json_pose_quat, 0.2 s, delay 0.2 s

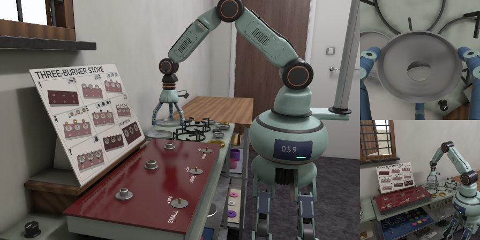R -26 -539 104, -1 -1 -100, 100 9 -1, 133, tips 0 -76 147, 64 35 147, -64 37 147. Base. Camera 1231 -242 408, -96 -19 -23, -19 98 0
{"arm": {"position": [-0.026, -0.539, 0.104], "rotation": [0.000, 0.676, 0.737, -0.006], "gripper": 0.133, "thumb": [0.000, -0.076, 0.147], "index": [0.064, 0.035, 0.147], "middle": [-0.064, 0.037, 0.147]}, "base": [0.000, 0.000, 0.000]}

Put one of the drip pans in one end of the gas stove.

{"arm": {"position": [0.074, -0.516, 0.113], "rotation": [0.001, 0.676, 0.737, -0.003], "gripper": 0.118, "thumb": [0.001, -0.061, 0.150], "index": [0.047, 0.024, 0.150], "middle": [-0.048, 0.025, 0.150]}}
